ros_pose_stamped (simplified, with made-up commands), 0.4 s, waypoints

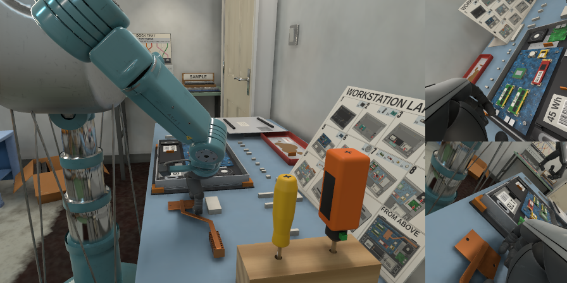R 323 -300 -7, 0 0 -100, -3 100 0, 28, tips 16 17 107, 16 77 108, 6 43 74. L 316 131 109, -1 0 -100, -90 44 1, 17, tips 17 -24 106, 17 -69 108, 6 -43 75. Base. Camera 261 -908 348, 16 94 -30, 99 -17 0
right_pose: {position: {x: 0.3231, y: -0.2997, z: -0.0074}, orientation: {x: -0.013, y: 1.000, z: -0.001, w: 0.000}}
right_gripper: {position: 0.0284}
right_thumb: {thumb_x: 0.0162, thumb_y: 0.0168, thumb_z: 0.1070}
right_index: {index_x: 0.0164, index_y: 0.0769, index_z: 0.1076}
right_middle: {middle_x: 0.0061, middle_y: 0.0435, middle_z: 0.0744}
left_pose: {position: {x: 0.3156, y: 0.1308, z: 0.1090}, orientation: {x: 0.531, y: -0.847, z: -0.003, w: 0.002}}
left_gripper: {position: 0.0170}
left_thumb: {thumb_x: 0.0170, thumb_y: -0.0243, thumb_z: 0.1062}
left_index: {index_x: 0.0172, index_y: -0.0692, index_z: 0.1079}
left_middle: {middle_x: 0.0061, middle_y: -0.0434, middle_z: 0.0747}
base: {forward: 0.0000, left: 0.0000, turn_left: 0.000}

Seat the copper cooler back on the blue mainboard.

right_pose: {position: {x: 0.3230, y: -0.2997, z: -0.0079}, orientation: {x: -0.013, y: 1.000, z: -0.001, w: 0.000}}
right_gripper: {position: 0.0208}
right_thumb: {thumb_x: 0.0160, thumb_y: 0.0218, thumb_z: 0.1063}
right_index: {index_x: 0.0164, index_y: 0.0707, index_z: 0.1066}
right_middle: {middle_x: 0.0061, middle_y: 0.0435, middle_z: 0.0724}
left_pose: {position: {x: 0.3156, y: 0.1308, z: 0.1092}, orientation: {x: 0.531, y: -0.847, z: -0.003, w: 0.002}}
left_gripper: {position: 0.0173}
left_thumb: {thumb_x: 0.0171, thumb_y: -0.0241, thumb_z: 0.1058}
left_index: {index_x: 0.0174, index_y: -0.0696, index_z: 0.1072}
left_middle: {middle_x: 0.0061, middle_y: -0.0435, middle_z: 0.0748}
